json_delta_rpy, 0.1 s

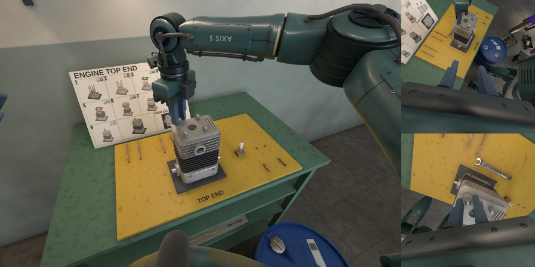R 504 2 231, 0 0 -100, 78 -63 0, 20. L 306 208 408, 33 -58 -74, -87 -49 -1, 40. Base. Head -7 41. Camera 113 -10 513, 75 -9 -66, -12 -99 0

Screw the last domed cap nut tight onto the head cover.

{"right": {"rotation": {"roll": -0.1, "pitch": 0.0, "yaw": 11.2}}}
